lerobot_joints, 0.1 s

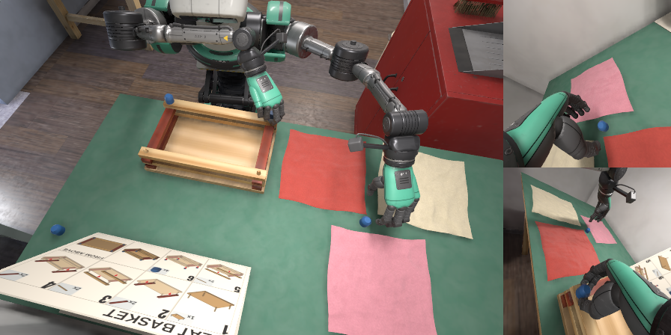R joints 146 2 -89 89 90 -68 56, 501 207 903, 0 4 -100, 79 61 3, 19, tips 14 29 124, 24 65 125, 7 62 125, -10 41 61, -21 40 56. L joints 135 48 -89 43 82 -72 10, 753 487 896, 0 0 -100, -97 -26 0, 60, tips 15 -9 124, 21 -84 126, 4 -84 125, -13 -85 122, -28 -87 109. Torso joints 41. Base. Camera 1012 198 1511, -48 -4 -88, -10 99 1
{"right_j1.pos": 146.1, "right_j2.pos": 2.1, "right_j3.pos": -88.8, "right_j4.pos": 88.8, "right_j5.pos": 89.6, "right_j6.pos": -67.7, "right_j7.pos": 56.3, "right_grip.pos": 20, "right_thumb_x.pos": 13.6, "right_thumb_y.pos": 29.2, "right_thumb_z.pos": 124.2, "right_index_x.pos": 24.1, "right_index_y.pos": 64.8, "right_index_z.pos": 125.3, "right_middle_x.pos": 6.8, "right_middle_y.pos": 61.6, "right_middle_z.pos": 125.0, "right_ring_x.pos": -10.1, "right_ring_y.pos": 41.2, "right_ring_z.pos": 61.4, "right_little_x.pos": -21.5, "right_little_y.pos": 39.6, "right_little_z.pos": 55.7, "left_j1.pos": 134.6, "left_j2.pos": 47.7, "left_j3.pos": -89.3, "left_j4.pos": 42.9, "left_j5.pos": 81.5, "left_j6.pos": -72.3, "left_j7.pos": 9.8, "left_grip.pos": 62, "left_thumb_x.pos": 14.5, "left_thumb_y.pos": -9.3, "left_thumb_z.pos": 124.2, "left_index_x.pos": 21.1, "left_index_y.pos": -83.9, "left_index_z.pos": 125.5, "left_middle_x.pos": 4.0, "left_middle_y.pos": -84.1, "left_middle_z.pos": 125.3, "left_ring_x.pos": -12.7, "left_ring_y.pos": -84.8, "left_ring_z.pos": 121.6, "left_little_x.pos": -27.7, "left_little_y.pos": -87.1, "left_little_z.pos": 109.4, "t1.pos": 40.9, "forward.pos": 0.0, "left.pos": 0.0, "turn_left.pos": 0.0}

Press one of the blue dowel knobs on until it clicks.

{"right_j1.pos": 146.3, "right_j2.pos": 1.8, "right_j3.pos": -88.4, "right_j4.pos": 88.2, "right_j5.pos": 89.9, "right_j6.pos": -68.1, "right_j7.pos": 55.9, "right_grip.pos": 4, "right_thumb_x.pos": 14.6, "right_thumb_y.pos": 34.2, "right_thumb_z.pos": 123.2, "right_index_x.pos": 23.1, "right_index_y.pos": 63.8, "right_index_z.pos": 124.3, "right_middle_x.pos": 5.8, "right_middle_y.pos": 60.6, "right_middle_z.pos": 124.0, "right_ring_x.pos": -10.2, "right_ring_y.pos": 40.7, "right_ring_z.pos": 62.3, "right_little_x.pos": -21.2, "right_little_y.pos": 39.4, "right_little_z.pos": 56.7, "left_j1.pos": 134.5, "left_j2.pos": 47.7, "left_j3.pos": -89.3, "left_j4.pos": 42.8, "left_j5.pos": 81.5, "left_j6.pos": -72.3, "left_j7.pos": 9.8, "left_grip.pos": 62, "left_thumb_x.pos": 14.6, "left_thumb_y.pos": -9.2, "left_thumb_z.pos": 124.2, "left_index_x.pos": 21.1, "left_index_y.pos": -83.3, "left_index_z.pos": 125.5, "left_middle_x.pos": 4.0, "left_middle_y.pos": -84.3, "left_middle_z.pos": 125.3, "left_ring_x.pos": -12.6, "left_ring_y.pos": -84.5, "left_ring_z.pos": 121.6, "left_little_x.pos": -27.6, "left_little_y.pos": -87.1, "left_little_z.pos": 109.4, "t1.pos": 40.9, "forward.pos": 0.0, "left.pos": -0.1, "turn_left.pos": 0.0}
